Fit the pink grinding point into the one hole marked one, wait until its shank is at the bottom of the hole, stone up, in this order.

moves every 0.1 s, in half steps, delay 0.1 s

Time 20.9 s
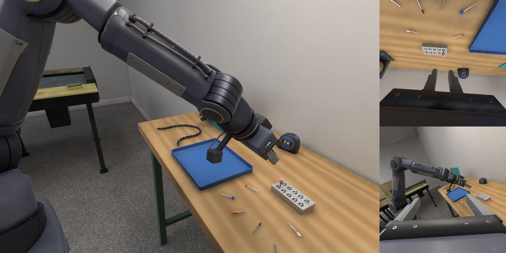C526 R522529259484507598595529514110e467481206 L549574352561574528457500590026e447488337

hold
hold
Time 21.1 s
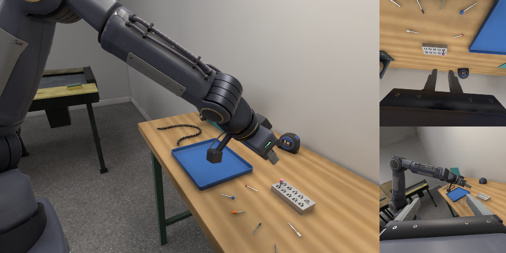C526 R522529259484507598595529514110e467481206 L549574352561574528457500590026e447488337

hold
hold
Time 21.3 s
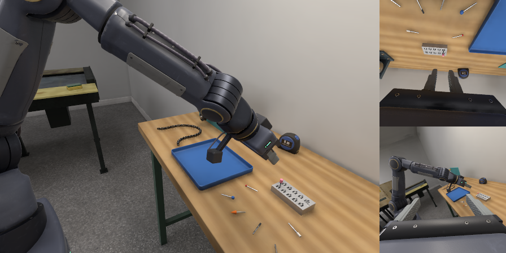C526 R522529259484507598595529514110e467481206 L549574352561574528457500590026e447488337

hold
hold
